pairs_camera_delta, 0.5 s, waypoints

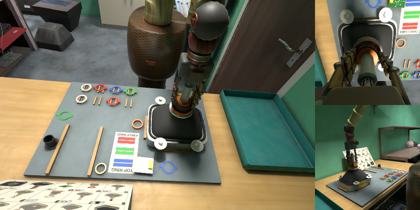R 95 -17 600, -10 65 76, -99 -7 -7, 57. Base. Camera 1400, 10 -65 -75

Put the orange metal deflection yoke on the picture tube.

position x=+0 y=+1 z=+0 rotation rx=+0.0 ry=+0.3 rz=+0.4 grip=+15
